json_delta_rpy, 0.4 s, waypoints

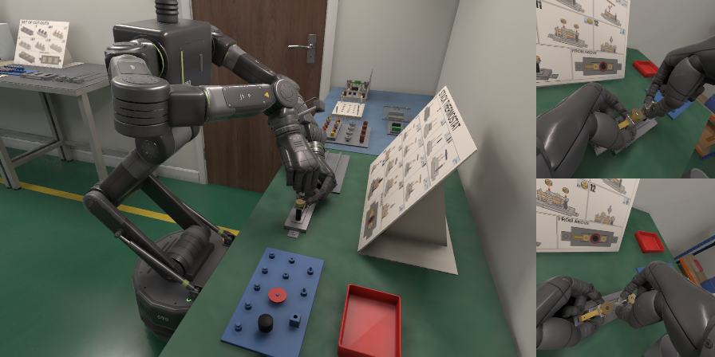R 511 -298 72, 1 1 -100, 69 -73 0, 6, tips 14 32 124, 16 61 126, 7 44 67, -10 41 59, -22 41 53. L 513 -265 34, -32 -82 -47, -93 36 0, 5, tips 16 -32 124, 16 -62 125, 7 -44 66, -10 -42 58, -22 -41 53. Base. Camera 628 -962 491, -25 83 -50, 95 30 1

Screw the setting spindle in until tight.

{"right": {"position": {"x": -0.2, "y": -0.4, "z": 1.0}, "rotation": {"roll": -0.1, "pitch": 0.4, "yaw": 23.6}, "grip": 0.10, "thumb": {"thumb_x": -0.1, "thumb_y": -2.9, "thumb_z": 0.2}, "index": {"index_x": 0.1, "index_y": 3.0, "index_z": 0.2}, "middle": {"middle_x": 0.0, "middle_y": 0.0, "middle_z": -0.1}, "ring": {"ring_x": 0.0, "ring_y": -1.0, "ring_z": 0.6}, "little": {"little_x": 0.4, "little_y": -0.5, "little_z": 0.6}}, "left": {"position": {"x": 0.2, "y": 0.0, "z": 0.1}, "rotation": {"roll": 0.1, "pitch": 0.0, "yaw": -0.1}, "grip": 0.00, "thumb": {"thumb_x": 0.4, "thumb_y": -6.4, "thumb_z": -1.6}, "index": {"index_x": 0.5, "index_y": 3.9, "index_z": -1.0}, "middle": {"middle_x": 0.0, "middle_y": 0.0, "middle_z": 0.1}, "ring": {"ring_x": 0.0, "ring_y": 0.1, "ring_z": -0.1}, "little": {"little_x": 0.2, "little_y": 0.0, "little_z": 0.1}}, "base": {"forward": -0.1, "left": 0.2, "turn_left": 0.0}}
